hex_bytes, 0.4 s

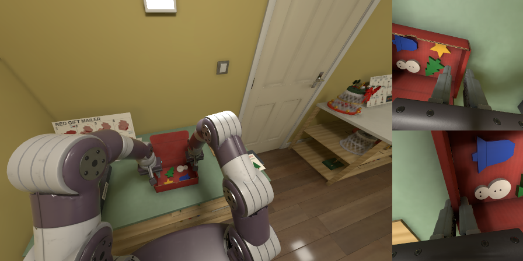R -15 666 465, -5 98 18, -97 -1 -24, 13. L -203 593 343, -2 99 13, -97 1 -25, 24. Base. Camera 721, 0 66 75, 100 0 0

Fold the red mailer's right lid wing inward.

800800800800800800EDB8BE8578127D2844804BE4800800800
